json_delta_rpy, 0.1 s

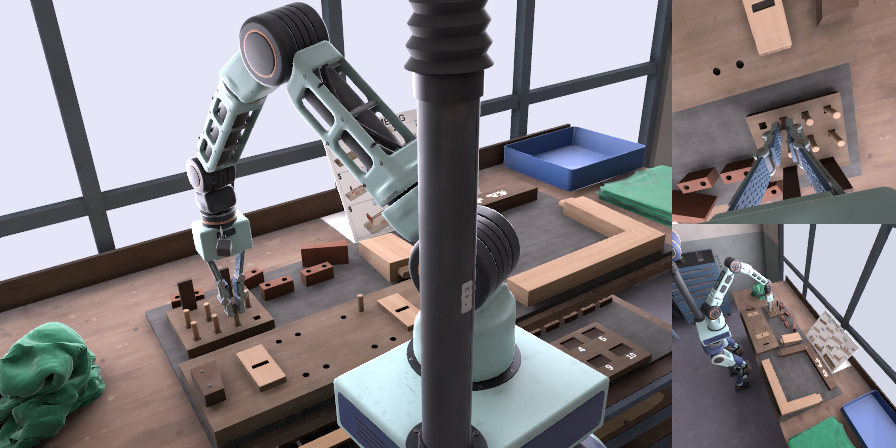R 540 112 80, 0 0 -100, 10 100 0, 11. Base. Camera -449 490 731, 76 -49 -43, -56 -82 -7

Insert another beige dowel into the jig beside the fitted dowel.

{"arm": {"position": {"x": -6.6, "y": -8.3, "z": 7.6}, "grip": 0.00}}
